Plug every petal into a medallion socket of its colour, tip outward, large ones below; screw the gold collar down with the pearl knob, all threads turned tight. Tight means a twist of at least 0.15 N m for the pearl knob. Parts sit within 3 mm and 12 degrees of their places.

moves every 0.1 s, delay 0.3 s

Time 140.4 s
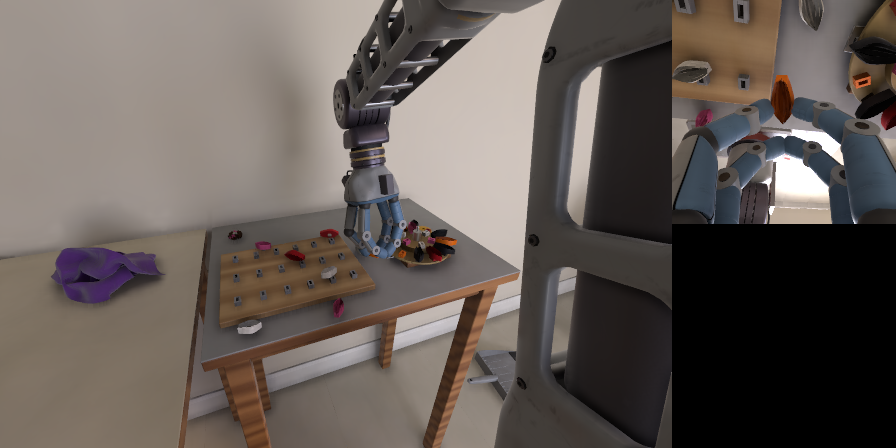C528 R522570358506595470598500521012t518485646i518513646m482505643r482495643e532479288 E481528

R519500516501550500500
R515501513501540500500
R510503509500528500500
R505507505500514500500
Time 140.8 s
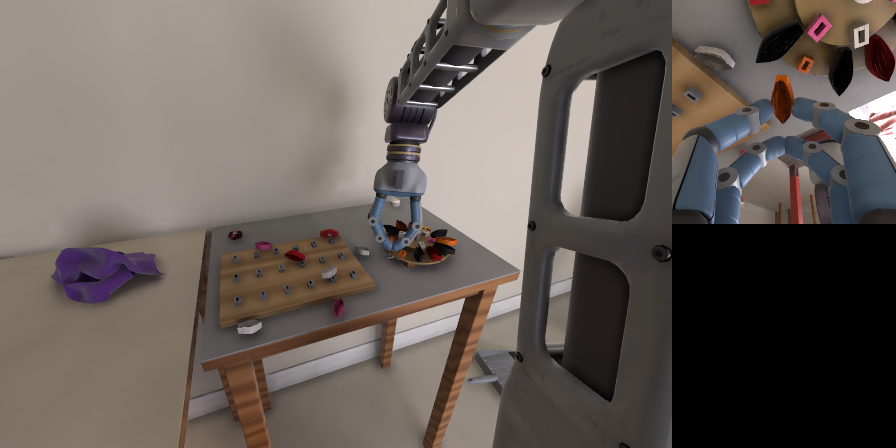C528 R529570365485595474586500449012t518485646i518513646m482505643r482495643e537479292 E481528

R502509502
R500506500500500500500
R500502499500500500500
hold
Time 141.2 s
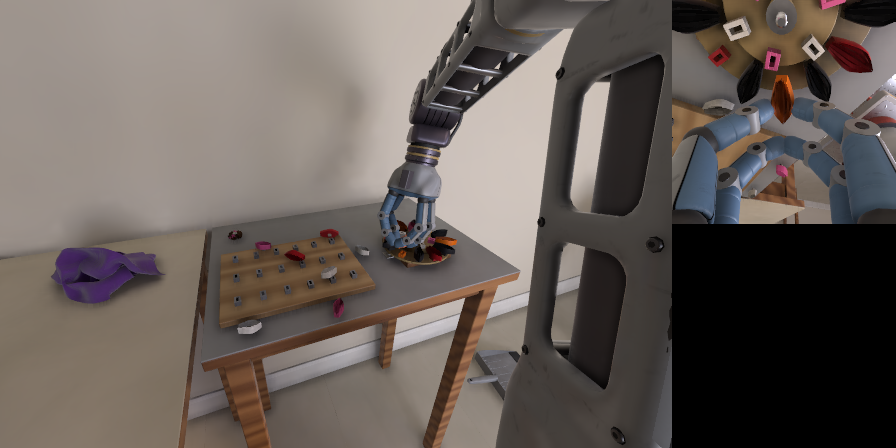C528 R531573367480595477575500434012t518485646i518513646m482505643r482495643e539480293 E481528

R500500500
hold
R499502499
R499503497501499500500
R499504497
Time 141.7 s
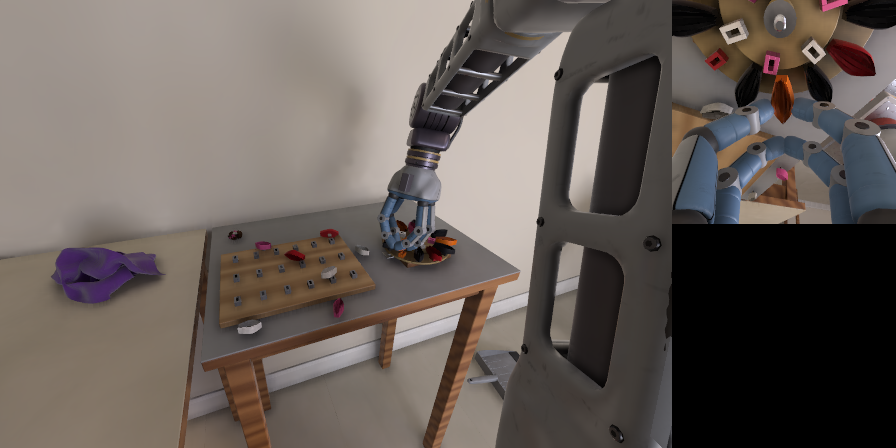C528 R531573367480595477575500434012t518485646i518513646m482505643r482495643e539480293 E481528

R499504498
R499504499
R500504500
R500504500
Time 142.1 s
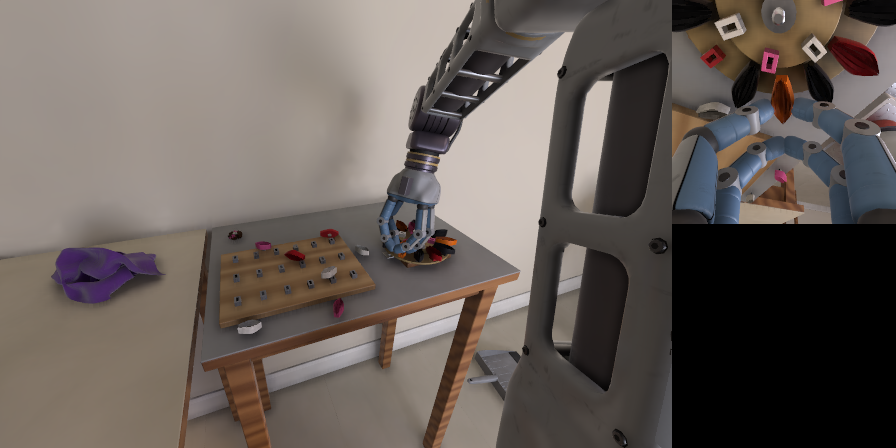C528 R531575366480595478575500434012t518485646i518513646m482505643r482495643e538480292 E481528

R500503500
hold
R500501500
hold
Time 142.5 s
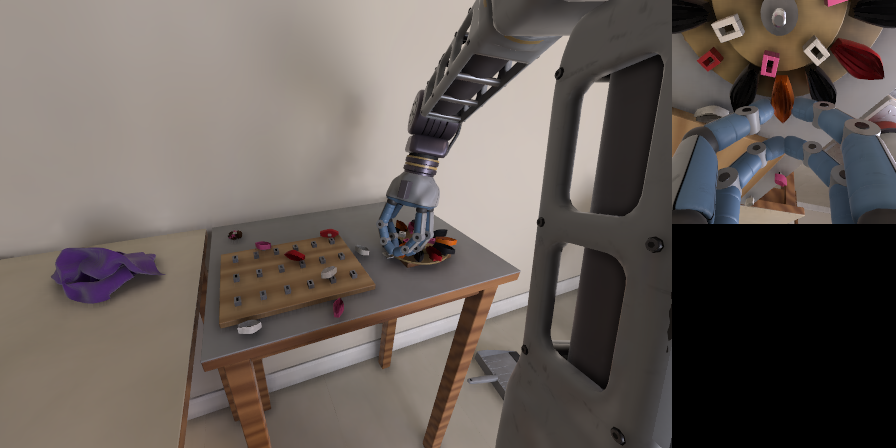C528 R530576366480595478575500434012t518485646i518513646m482505643r482495643e538480293 E481528

hold
Rt500513494i500481492m500487493r500513493
Rt500501500i500499500m500499500r500501500
Rt500499500i500501500m500501500r500499500
hold
Rt500500499m500500499r500500499
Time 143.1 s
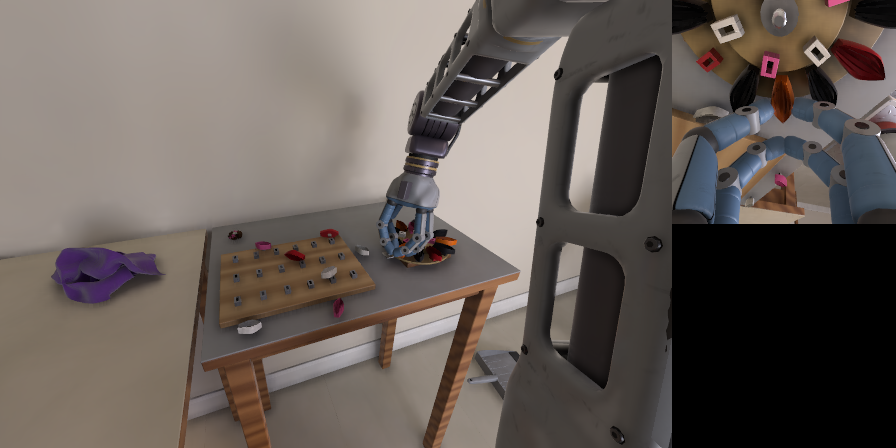C528 R530576366480595478575500434014t518484646i518514647m482506644r482494644e538480293 E481528

Ri500501500m500500499r500500499
Rt500497499i500504500m500503500r500497500
R500499500i500505500
R500492500i500506500m500502500
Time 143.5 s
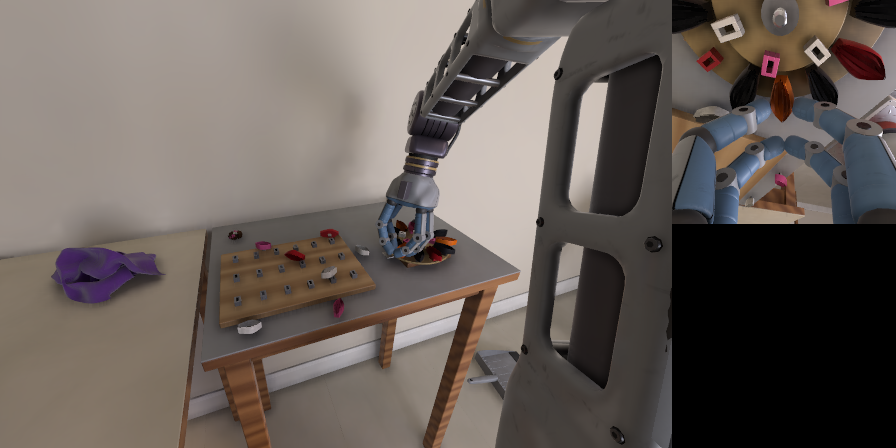C528 R530576366480595478575500434017t518482647i518514647m482507644r482493644e538480293 E481528

R497484502501498500500i500506501
R486483512503492498500i500503500m500504501r500496501
R472487524505484496500t500501501i500500501m500507502r500493502
R457493536508476494500t500502501i500499500m500508502r500492502
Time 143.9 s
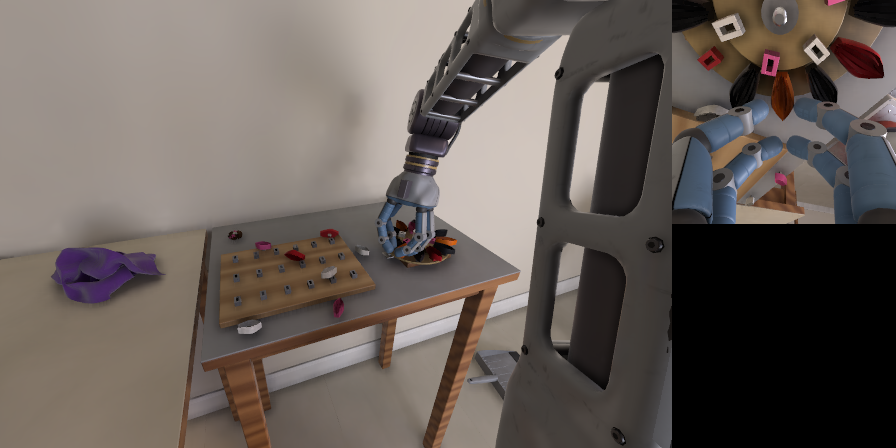C528 R530574366480595478576500434024t518479646i518519646m482510644r482490644e538479292 E481528

R447497544511470494500m500506502r500494502
R443502546512468495500t500501500r500496501
R446505543513469496500m500502501
R458509533511475498500
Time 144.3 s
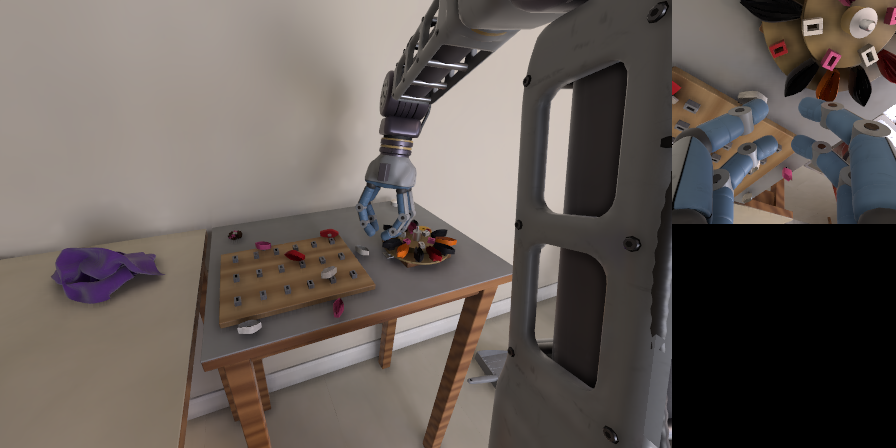C528 R517569378493598483591500458024t518480647i518520647m482516645r482484646e531482300 E481528

R472511522507483499500
R487509511504492500500
hold
R500500500
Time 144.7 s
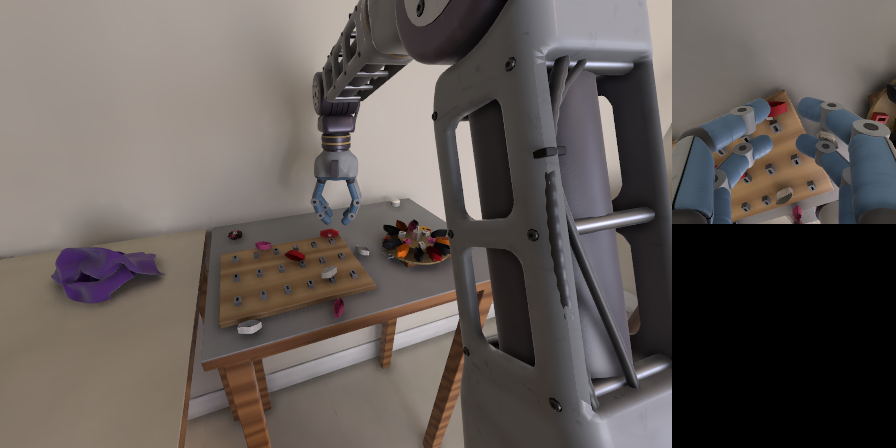C528 R497573396502600498600498499023t518481646i518520647m482519646r482481646e522487309 E481528

hold
Rt500498500i500501500m500502500r500498500
R501501500t500494500i500505500m500506500r500494500
R501503500t500491500i500508500m500509500r500491500
R500504500t500489500i500511500m500511500r500489500
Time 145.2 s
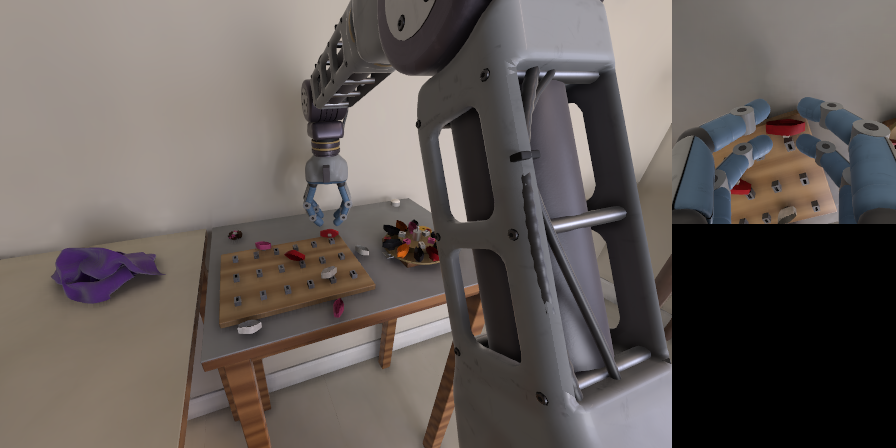C528 R495574396502600500600498501023t518481646i518520647m482519646r482481646e522488309 E481528

R500504501t500489500i500512500m500512500r500489500
R500504501500499500500
R501506500i500505500m500505500
R501510500
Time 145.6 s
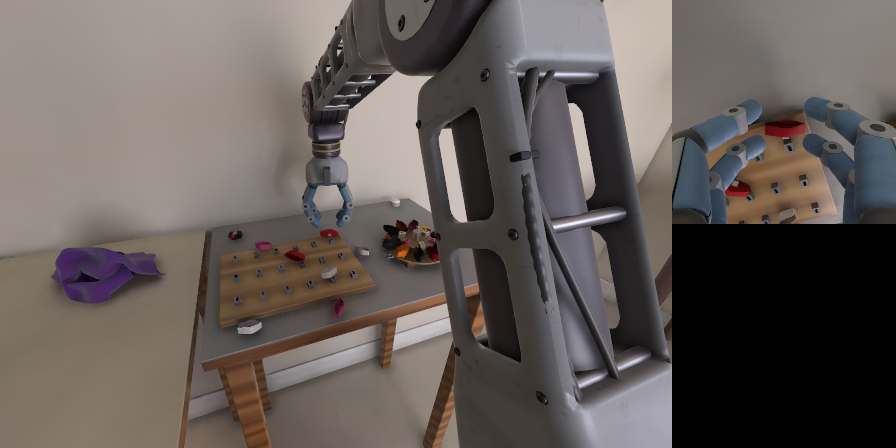C528 R496575396502600500600498501042t518470647i518528647m482528647r482471646e522488310 E481528

R500513500
R500511500
R500507500
R500504500
